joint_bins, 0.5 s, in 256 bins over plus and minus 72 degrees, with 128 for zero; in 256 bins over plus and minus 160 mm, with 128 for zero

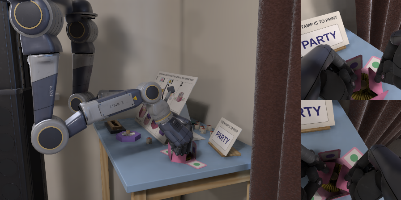R joints -1 5 -23 99 -5 -75 62, 450 -49 40, -3 45 -89, 86 -45 -25, 0, tips 21 44 80, 17 48 125, 6 43 74, -10 40 66, -22 39 60. L joints -10 0 -9 94 15 -45 22, 470 3 39, 7 -52 -85, -100 0 -8, 0, tips 21 -44 81, 17 -49 125, 6 -44 75, -10 -40 66, -22 -39 60. Torso joints 619. Base. Camera 369 -886 369, -1 98 -18, 100 1 -2

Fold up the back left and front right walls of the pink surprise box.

126 129 127 123 127 132 131 0 128 128 128 128 128 128 128 128 128 128 128 128 128 128 128 129 128 129 129 129 127 127 0 128 128 128 128 128 128 128 128 128 128 128 128 128 128 128 128 128 128 128
